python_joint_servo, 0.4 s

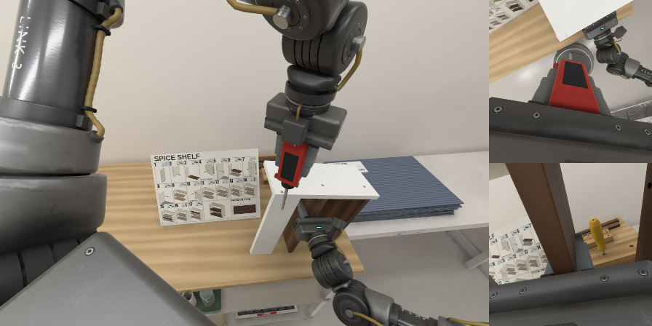R joints 53 11 -110 89 51 -28 -121, 570 106 230, 76 65 -1, 63 -75 -18, 15. L joints 140 18 -108 118 -66 41 10, 413 123 512, 1 2 -100, 0 -100 -2, 42. Torso joints 929. Base. Head 32 42. Camera 123 46 772, 63 40 -67, 54 -84 0
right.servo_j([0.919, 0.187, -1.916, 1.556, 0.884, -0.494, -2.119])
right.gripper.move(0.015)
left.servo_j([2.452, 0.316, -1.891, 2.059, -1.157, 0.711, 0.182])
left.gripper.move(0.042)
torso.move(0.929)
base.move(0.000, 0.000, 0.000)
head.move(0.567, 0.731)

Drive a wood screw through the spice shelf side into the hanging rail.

right.servo_j([0.894, 0.218, -1.805, 1.669, 0.824, -0.527, -1.815])
right.gripper.move(0.000)
left.servo_j([2.519, 0.211, -1.773, 2.039, -1.119, 0.814, 0.347])
left.gripper.move(0.033)
torso.move(0.930)
base.move(0.000, 0.000, -0.001)
